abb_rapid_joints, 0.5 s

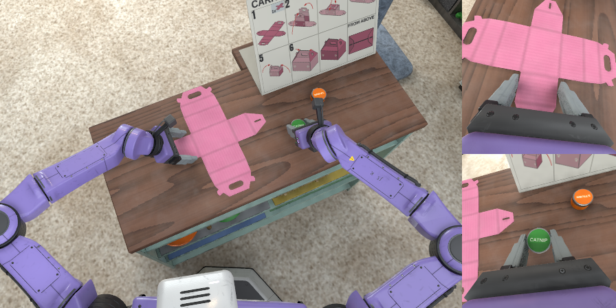R joints 117 56 61 108 67 53 20, 608 -201 58, 58 24 -78, 39 -92 0, 45. L joints 115 54 57 107 107 43 -39, 548 131 20, 28 -57 -77, -90 -44 0, 80. Torso joints 586. Base. Camera 138 -26 1018, 36 2 -93, 4 -100 -1
T_ROB_R: MoveAbsJ [117.0,56.3,61.1,107.8,67.2,52.9,20.0], vmax, fine, tool0;
T_ROB_R: g_MoveTo 45.1;
T_ROB_L: MoveAbsJ [115.0,54.4,56.8,107.1,106.9,43.2,-38.6], vmax, fine, tool0;
T_ROB_L: g_MoveTo 80.3;
Set_torso [586.5];
Set_base [0.0,0.0,0.0];

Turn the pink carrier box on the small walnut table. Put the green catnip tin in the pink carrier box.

T_ROB_R: MoveAbsJ [115.9,52.7,63.7,109.3,73.8,50.5,12.4], vmax, fine, tool0;
T_ROB_R: g_MoveTo 35.2;
T_ROB_L: MoveAbsJ [107.1,50.3,64.7,95.7,118.1,59.5,-74.3], vmax, fine, tool0;
T_ROB_L: g_MoveTo 72.5;
Set_base [0.1,0.0,0.0];
